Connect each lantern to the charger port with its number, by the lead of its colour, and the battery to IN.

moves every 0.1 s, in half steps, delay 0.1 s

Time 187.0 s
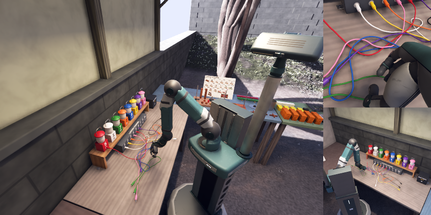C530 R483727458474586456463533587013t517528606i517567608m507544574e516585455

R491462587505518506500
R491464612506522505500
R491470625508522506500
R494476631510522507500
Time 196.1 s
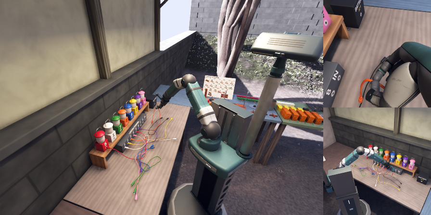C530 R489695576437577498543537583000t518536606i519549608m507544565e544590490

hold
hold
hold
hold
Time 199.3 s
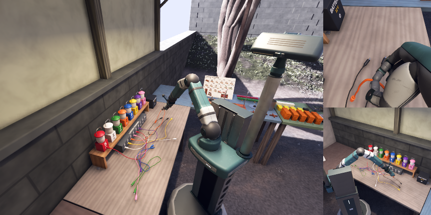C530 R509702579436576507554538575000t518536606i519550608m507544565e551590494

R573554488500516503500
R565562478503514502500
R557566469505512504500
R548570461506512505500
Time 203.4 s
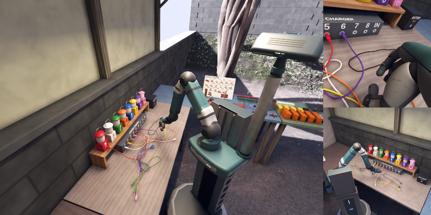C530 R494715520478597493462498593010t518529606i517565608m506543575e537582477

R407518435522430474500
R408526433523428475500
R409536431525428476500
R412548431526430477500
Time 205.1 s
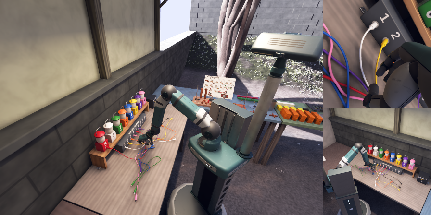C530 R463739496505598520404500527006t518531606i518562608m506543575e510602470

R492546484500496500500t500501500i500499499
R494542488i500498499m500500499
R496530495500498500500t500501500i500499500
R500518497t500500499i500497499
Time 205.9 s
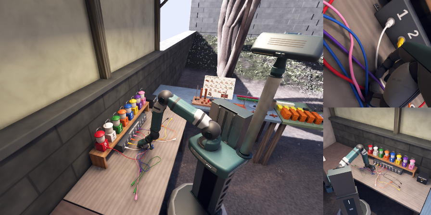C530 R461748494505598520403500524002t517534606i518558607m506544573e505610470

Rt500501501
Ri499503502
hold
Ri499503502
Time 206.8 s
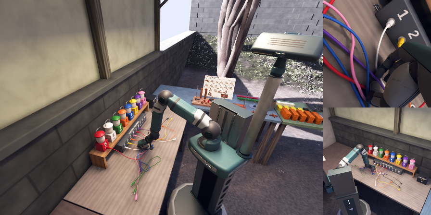C530 R461748494505598520403500524000t517536607i518558608m506543574e505610470

R502506501i501495500
Rt501503500i501495500
Rt501498500i500499500
Rt501502498i500497498m500500499
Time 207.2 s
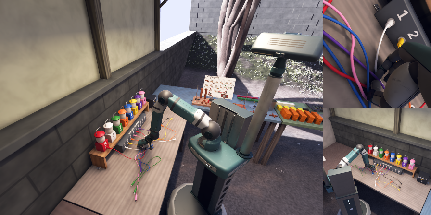C530 R461748494505598520403500524000t517538607i519554608m506543574e505610470

Rt501505497i501494497m500500497
Rt501506497i501493497
Rm500500497
Rm500500497
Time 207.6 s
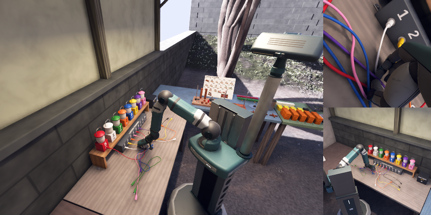C530 R461748494505598520403500524000t517538605i519553607m506543572e505610470

Rm500500497
Rm500500497
R504502501m500500497
R505494504m500500497
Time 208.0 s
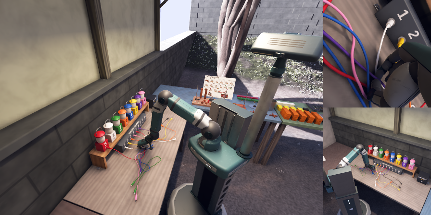C530 R461748494505598520403500524000t517538605i519553607m506544568e505610470

R506488505500502500500m500500497
R511476513500504500500m500500497
R513464519500506500500t501503499i501497499
R517462525500506500500t500502499i500498499m500501499
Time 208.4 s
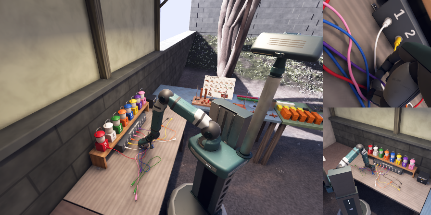C530 R463744496505598520403500526000t518538606i519552607m506544565e508605471

R518468526500506500500m500501500
R516478522498506499500i500498499m500501501
R509486514m500500502
R504494508500502500500
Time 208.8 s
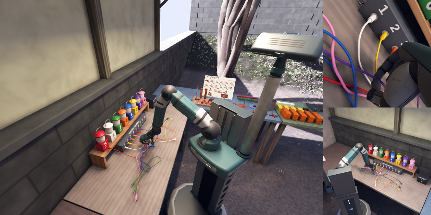C530 R466738501507598519405500531000t517538606i519552607m506545564e512601472

R502498504
hold
hold
R503492502
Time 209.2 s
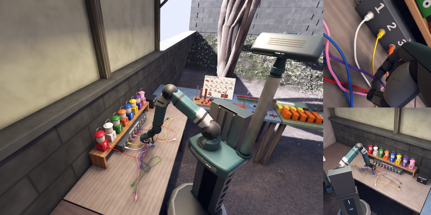C530 R466737501507598519405500531000t517538606i519552607m506544566e512601472

R507480507503500500500
R511462515
R515448521504500498500
R518436523504500498500
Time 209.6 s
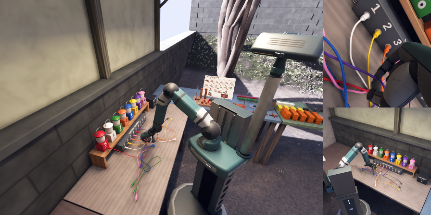C530 R468732504507598521405500531000t517538606i519552607m506544566e517595471

R521428522504502498500
R522424521506502499500
R521424518506500499500
R521424515504498498500
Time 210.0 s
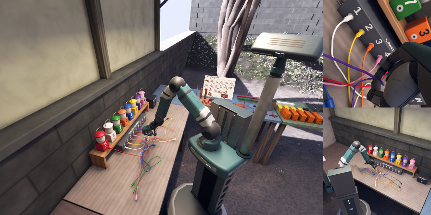C530 R472716508508597524405499531000t517538606i519552607m506544566e527583467

R521422512504498498500
R520422507504498498500
R519422504504498498500
R520422502505496496500
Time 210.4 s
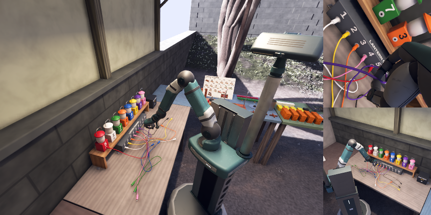C530 R477700510509596528405500530000t517538606i519552607m506544566e538572460

R519422501505496496500
R518426499504496498500
R516432499504498498500
R513448499503498500500
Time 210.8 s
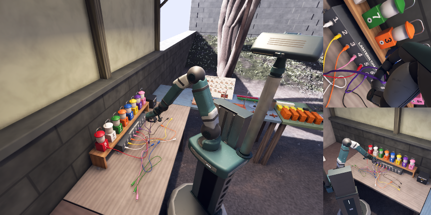C530 R480683510509594532404500528000t517538606i519553607m506544566e550565451

R508464499503498500500
R506480499
R503490500
R502496501
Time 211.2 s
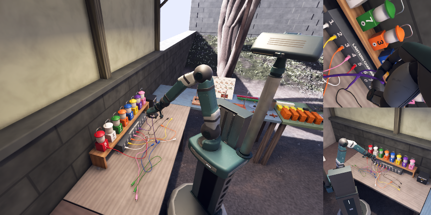C530 R482676510509594533404500527000t517538606i519552607m506544566e554563448

hold
hold
hold
hold
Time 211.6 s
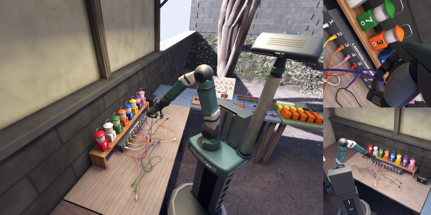C530 R482676510509594533404500527000t517538606i519553607m506544566e554563448

hold
hold
hold
hold
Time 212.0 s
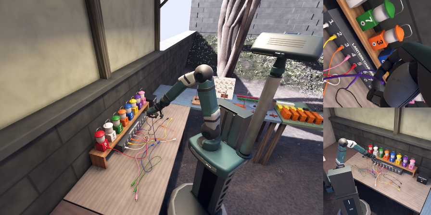C530 R482676510509594533404500527000t517538606i519552607m506544566e554563448

hold
hold
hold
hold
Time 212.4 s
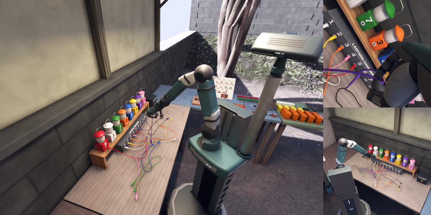C530 R482676510509594533404500527000t517538606i519553607m506544566e554563448

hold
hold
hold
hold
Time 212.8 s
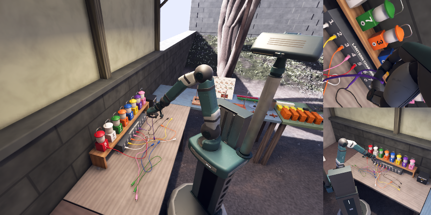C530 R482676510509594533404500527000t517538606i519552607m506544566e554563448

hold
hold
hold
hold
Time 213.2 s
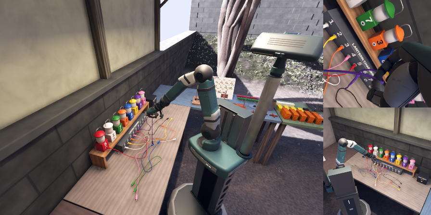C530 R482676510509594533404500527000t517538606i519553607m506544566e554563448

R510500497498498496500
R524500495497498490500
R546502491495496484500
R567504489492496477500
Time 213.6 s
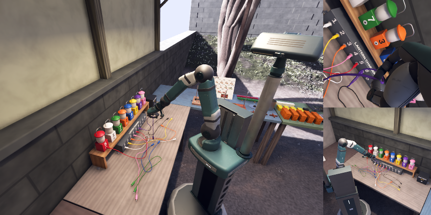C530 R486676509513594532403505525000t517538606i519553607m506544566e556562447

R580508489490496476500t501503499
R584516489490498476500t501504499i501497499
R585530495492500480500t501504498i501496498m500500499
R580544502495502486500t501505498m500501498
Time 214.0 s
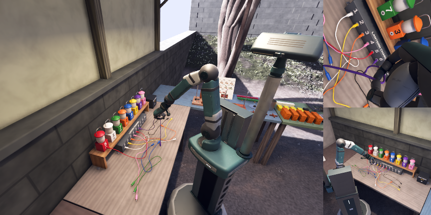C530 R503679506528592527405523522000t517538606i519553608m506544566e561561445

R569558511499506492500t501506497i501495497
R557570517501506496500i501494497m500501498
R546578526502508497500i501495497
R537582531501510498500i500494497
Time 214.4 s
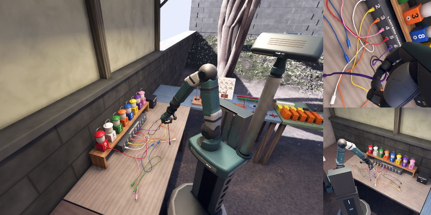C530 R517692508534591525408528526000t518539606i520552607m506545563e556564454

R531582535503510500500
R528580540503512500500
R524578545503512502500
R522576548505512504500
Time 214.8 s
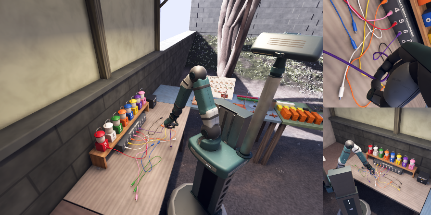C530 R523710516537590523410528534000t518538606i519552607m506545563e548573471

R520574551508512503500
R517574555509512504500
R515572558511510505500
R514570559511510505500
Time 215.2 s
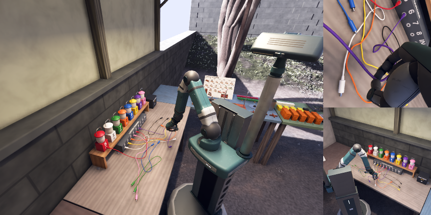C530 R527726527536590524413524543000t518538606i519552607m506545563e544587488

R513568561513510507500
R510564561514508505500
R507554552512506504500
R505542541509506504500
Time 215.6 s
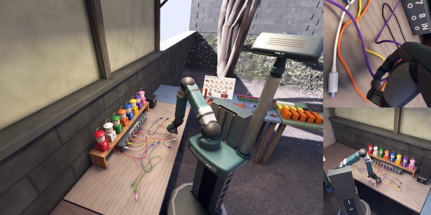C530 R529740540534589529415516550000t518538606i519552607m506545563e544602499

R504524525508504503500
R501512513t501504498i501496498
R499504504t500502499i500498499
Rm500499502
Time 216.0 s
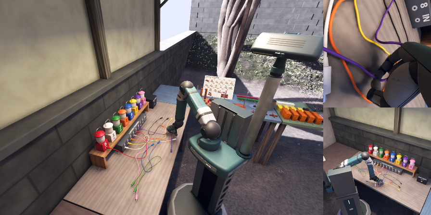C530 R530745545533589532416513553000t518538606i519552607m506545563e544606502

hold
Rm500499502
Rm500500502
Rt500500499i500501500m500500502
Rt500495500i499508500m500499505
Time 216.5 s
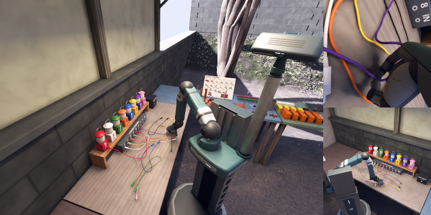C530 R530745545533589532416513553000t517538606i519553608m507544566e544606502

Rt500491502i498512500m500500504
Rt501491502i499512500m500498505
Rt500494500i499507500m500499504
Rt500498499i500502500m500500505
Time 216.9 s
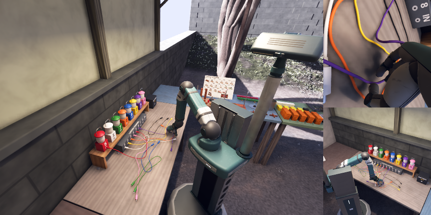C530 R530745545533589532416513553010t518529607i518565607m507542571e544606502

hold
R502498501
R502484501
R498466499
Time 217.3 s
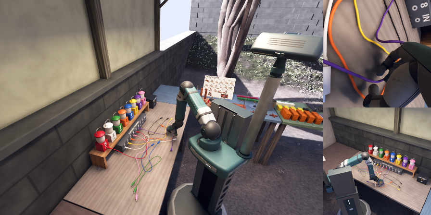C530 R530744545533589532416513553010t517529606i518565607m507543575e544605502

R483442490499500504500
R461424482500500507500
R433428463496500512500
R410442447493498517500
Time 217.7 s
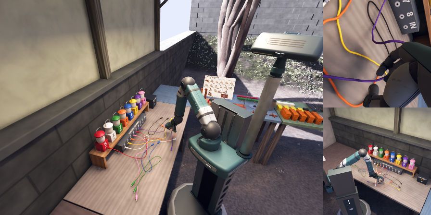C530 R522730541528591531415509552010t517529606i518565607m507543575e543593493

R401454436491498519500
R398460429490498520500
R402466421489498519500
R403470415488498521500
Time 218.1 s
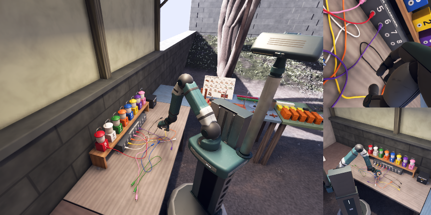C530 R501721526515596525414501551010t517529606i518565607m507543575e535586481

R407476407486498519500
R411478401486498519500
R418482396484498518500
R424486390484498518500
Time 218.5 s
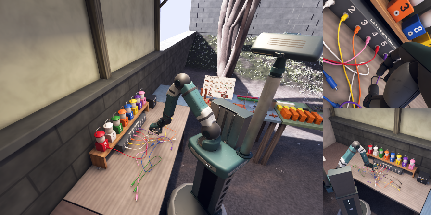C530 R482716506502599515414494550010t517529606i518565607m507543575e529582469

R430492385483498517500
R437496383481496516500
R442500379479496515500
R450504375479496515500
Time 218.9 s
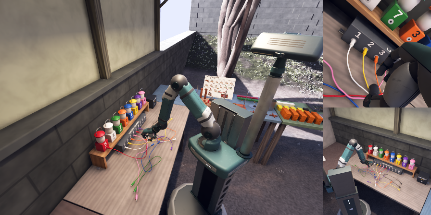C530 R469715482490599502413490549010t517529606i518565607m507543575e523581458

R458508373478496514500
R465514371476496512500
R474520370475496511500
R482524368476496510500
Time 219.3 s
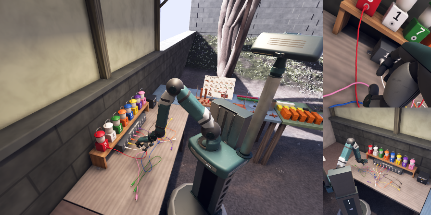C530 R461718455482597485413491548010t517529606i518565607m507543575e515584447

R489526369474494508500
R496532369475494507500
R505538370474494506500
R512544375475494504500
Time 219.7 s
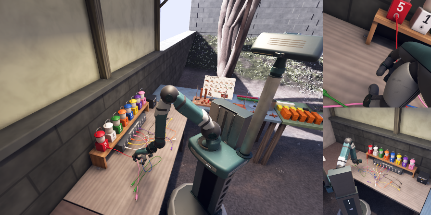C530 R460724428478592468412495546010t517529606i518565607m507543575e507591434

R516552393478496504500
R517558416482496501500
R510552448
R504538478496498499500
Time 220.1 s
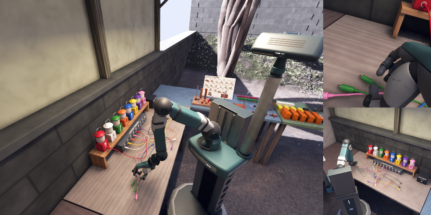C530 R463735410478587456410500544010t517529606i518565607m507543575e499603423

R502520494
hold
hold
hold
R493504493500498500500
